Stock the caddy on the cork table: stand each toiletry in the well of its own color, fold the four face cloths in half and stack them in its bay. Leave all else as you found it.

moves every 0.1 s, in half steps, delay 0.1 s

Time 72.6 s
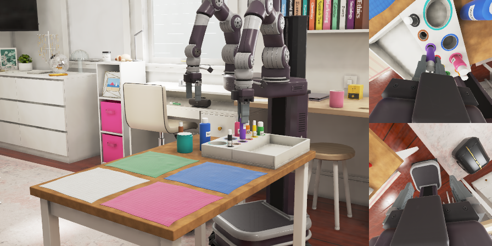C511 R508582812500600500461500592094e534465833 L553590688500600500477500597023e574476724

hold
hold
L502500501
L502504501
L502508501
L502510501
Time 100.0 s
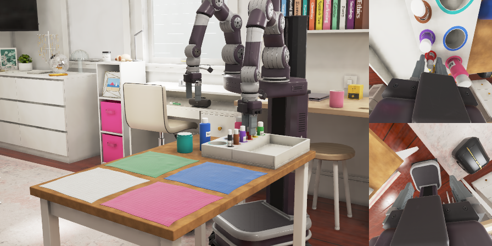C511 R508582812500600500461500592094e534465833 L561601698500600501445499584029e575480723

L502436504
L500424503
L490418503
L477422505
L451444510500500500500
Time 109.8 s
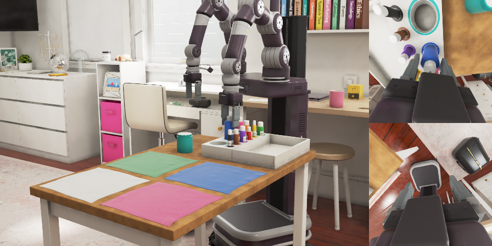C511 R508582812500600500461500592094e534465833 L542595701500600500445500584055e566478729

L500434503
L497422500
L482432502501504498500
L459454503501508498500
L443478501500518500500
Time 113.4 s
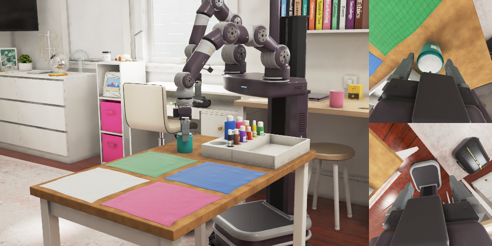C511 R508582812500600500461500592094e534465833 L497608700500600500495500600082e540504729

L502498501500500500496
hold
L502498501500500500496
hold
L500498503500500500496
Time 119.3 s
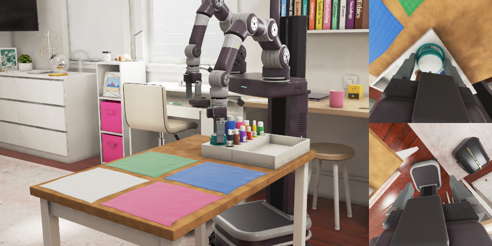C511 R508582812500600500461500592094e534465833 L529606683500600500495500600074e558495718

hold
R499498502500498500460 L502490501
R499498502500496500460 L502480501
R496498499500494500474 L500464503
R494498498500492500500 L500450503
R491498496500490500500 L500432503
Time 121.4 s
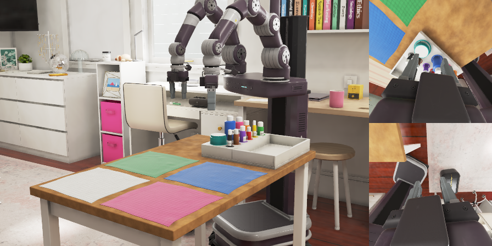C511 R489579800501600500409501542050e525470828 L522577692500600500512500599058e562476731

R478494489500476500500 L462496561500530500500
R478494489500476500500 L460496560500530500496
R478496489500478500500 L461496558500530500500
R478496487499476502500 L461498558502530501500
R479496488499476502500 L461496558502530501500
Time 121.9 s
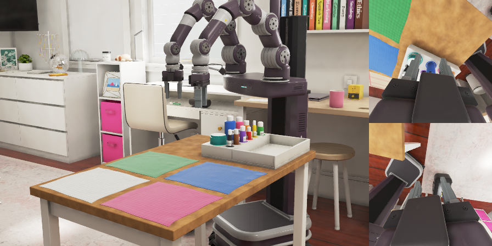C511 R483578797500600500402500519050e522473826 L511576708500600500540500591050e556475739

R478494489500478500500 L461496558500530500500
R478494489500478500500 L460496560499530502500
R478496489499476502500 L460498560502530501500
R479496488499476502500 L463498559502530501500
R478494487500476500500 L461498558500530500500
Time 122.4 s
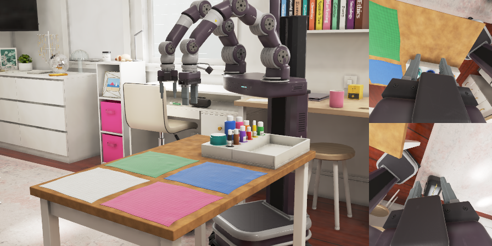C511 R477577793500600500400500498050e519475824 L501576723500600500564500577050e551476747

R479494488500476500500 L461496558500530500500
R478496489500476500500 L461498558502530501500
R479496488499478502500 L461496558502530501500
R479494488497478500500 L461496558499528502500
R481494489498478499500 L461496558499528502500
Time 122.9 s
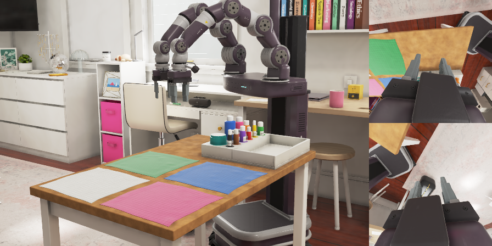C511 R471576790500600500403500477050e515479823 L490576738500600499582500557050e545478754

R481494489500478500500 L466498555502528501500
R483496490499480502500 L472498546502524501500
R487496491499486502500 L477498535502518501500
R493498495500490500500 L485498524500512500500
R495496497 L490498517500508500500
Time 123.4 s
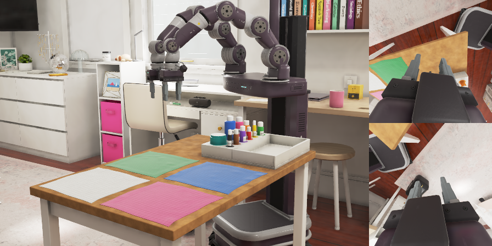C511 R467575788500600500407500463050e513481822 L483576749500600500591500541050e541480759

hold
hold
hold
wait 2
R504498501500498500500
hold
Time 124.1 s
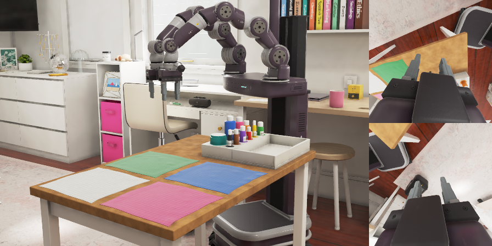C511 R466575787501600500408501462050e513481821 L482575750500600500592500539050e541481760

L502498501
hold
hold
B499501499
B494505497
B488510493
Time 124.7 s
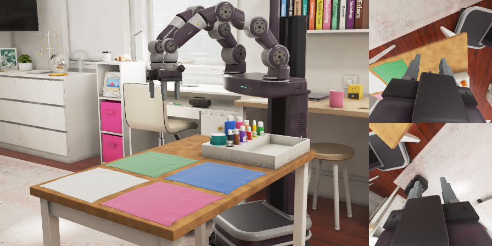C511 R467576787501600500408501461050e514481821 L482576750500600500592500539050e541481760

B481516489
B476521485
R506496499 B470526481
B465531478
B460535475
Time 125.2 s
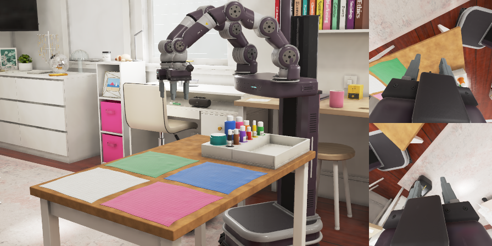C511 R482575789501600500406501467050e531481820 L496576751500600500594500534050e555481757

B456538473
B452542470
B450544468
B447546467
B445548466
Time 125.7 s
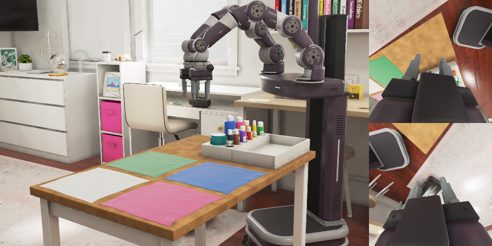C511 R508575791501600500403501476050e556481817 L518575751500600500597500524050e574481752

B445549466
B445549465
B445549465
B447547466
B449545468
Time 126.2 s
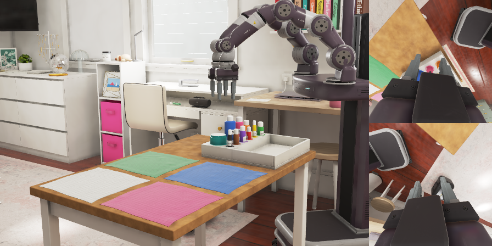C511 R545575788501600500401500490050e599481807 L548575748500600500599500511050e607481740

B452542470
B455539472
B459535475
B464531478
B470527481
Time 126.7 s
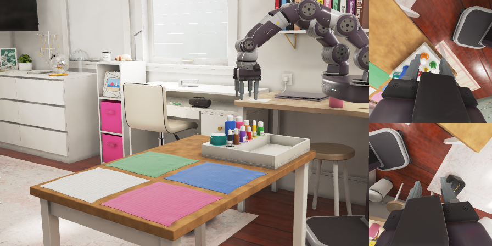C511 R570575783500600500400500499050e626481796 L570575742500600500600500501050e628481729

B475522484
B480517488
B486511492
B493506495
B498504497
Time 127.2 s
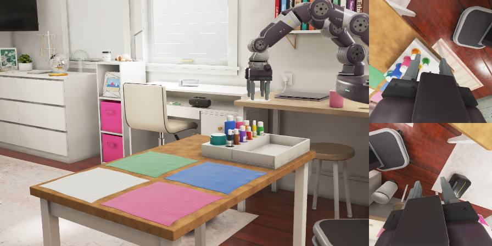C511 R581575780500600500400500503050e637481791 L579575739500600500600500497050e636481724

B498508494
B496516488
B493525480
B491534474
R503496495502500501500 B489542469
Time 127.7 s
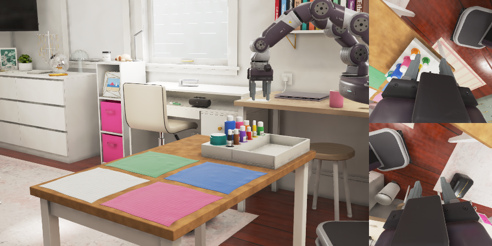C511 R583575778501600499400501508050e639481788 L580575738500600500600500492050e636481720

B488548464
B487554458
B486559454
B485564451
B484567449
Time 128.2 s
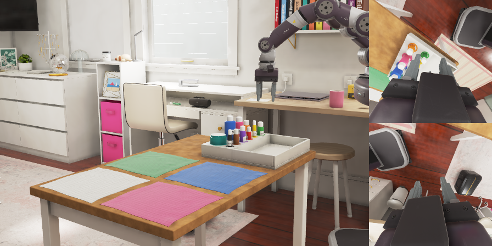C511 R594575767500600500403500524050e651481766 L584575728500600500597500476050e636481701

B483570447
B483572447
B483573446
B484572446
B485568447
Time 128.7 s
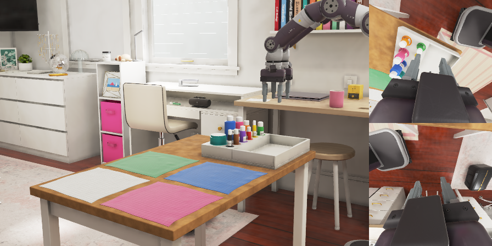C511 R603575752500600500409500542050e659482739 L586575716500600500591500458050e632482678

B485566448
B485560453
B486556458
B487550462
B489542467
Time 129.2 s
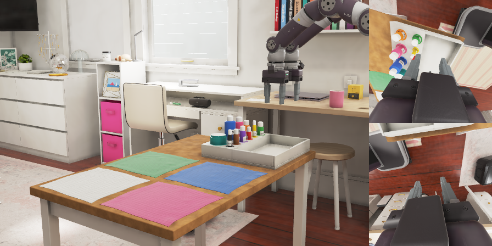C511 R610575738500600500418500557050e663482715 L587575705500600500583500444050e625481659

B491536472
B493528479
B495520485
B497510491
hold
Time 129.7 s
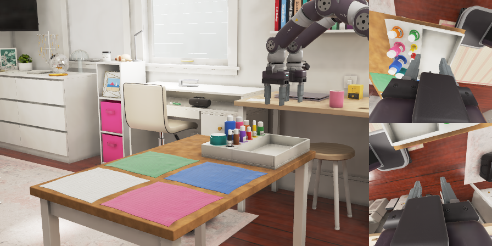C511 R612575732500600500422500562050e663482706 L586575700500600500578500438050e622481653

hold
hold
hold
hold
hold
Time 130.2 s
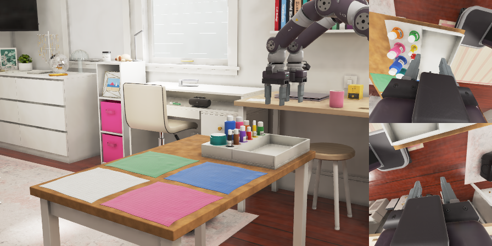C511 R612575732500600500422500563050e663481706 L587575701500600500578500438050e622481652

hold
hold
B500502500
B500507500
B500515501
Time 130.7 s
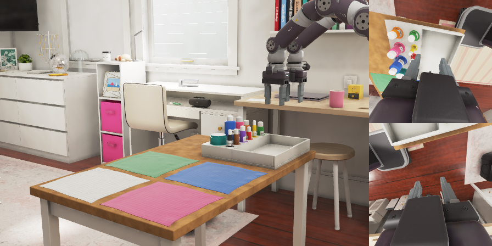C511 R612575732500600500422500563050e662481705 L586575700500600500578500438050e621481652

R497500493 B500525501
B500534501
B500541501
B500548502
B500555503
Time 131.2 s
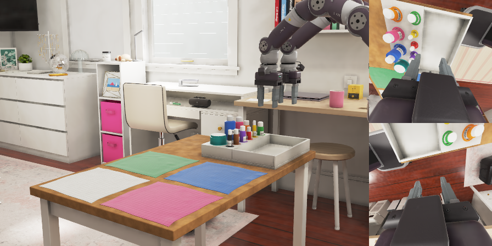C511 R599575717500600500422500562050e651481690 L574575685500600500579500438050e610481637

B500562501
B500569503
B499571503
B500571503
B500571503
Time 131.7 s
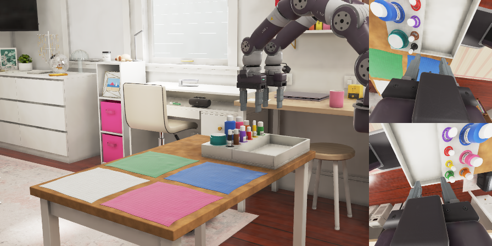C511 R580575691500600500421500561050e634481670 L555575659500600500579500439050e594481616

B500571503
B500570503
B500569503
B500567503
B500563503
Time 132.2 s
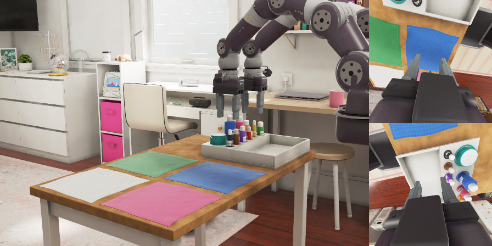C511 R553575658500600500420500561050e606481634 L529575626500600500580500440050e566481580

B500557502
B500551502
L504500501 B500544502
B500536502
B500528501
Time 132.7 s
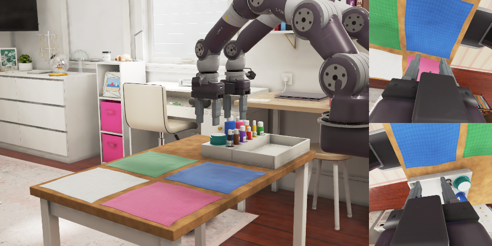C511 R538575638500600500420500560050e592481617 L513575606500600500580500440050e553481562

B500519501
B500511500
hold
hold
hold
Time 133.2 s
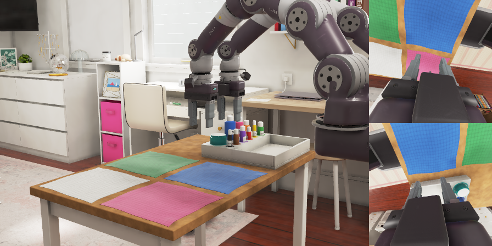C511 R534575633500600500420500560050e587481609 L509575600500600500580500440050e547481555

hold
hold
R501502498
R501510498e500510500 L501510498e500510500
R503526500e500526500 L503528500e500526500
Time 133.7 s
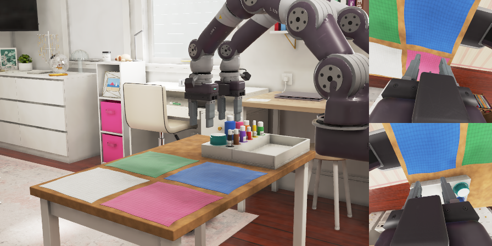C511 R534575633500600500420500560050e587482609 L509576601500600500580500440050e547482555

R503544500e500540500 L503544500e499542502
R501554498e497548500 L501554498e499548502
R501554498e497548500 L501554498e499548502
R501550498e499546502 L501550498e499546502
R501544498e500542500 L501542498e500542500
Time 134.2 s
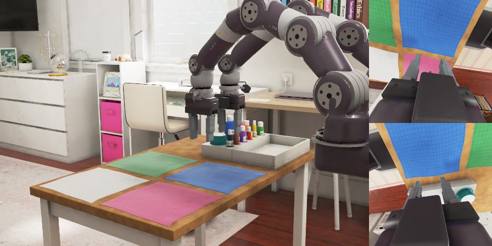C511 R534588633500600500420500560050e586494610 L509589601500600500580500440050e547494555

R501532498e503538500 L501532498e502536497
R501516498e504522498 Le502522497
hold
hold
R503502500
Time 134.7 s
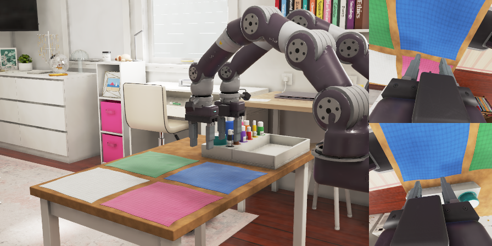C511 R534592633500600500420500560050e587499609 L509592600500600500580500440050e547499555

hold
hold
R501504498 L503506500
R501510498 L503510500
R501518498 L501518498
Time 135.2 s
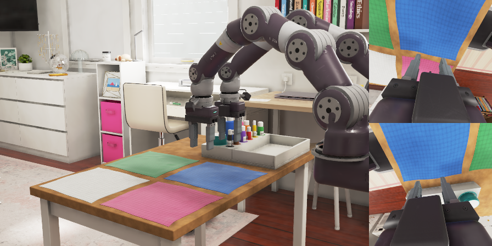C511 R534592633500600500420500560050e587499609 L510593601500600500580500440050e547499555

R500524500 L500526500
R500534500 L500536500
R502540501 L502542501
R503546500 L503548500
R501546498 L501548498500502500500
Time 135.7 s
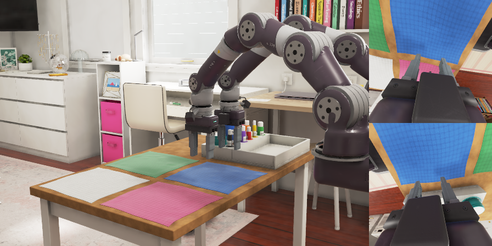C511 R534602633501600500420501560050e584504611 L509603601500600500580500440050e545504558

R501546498 L501548498
R501544498 L500544500
R500536500500502500500 L503538500
R501528498 L503530500
R503520500 L501522498
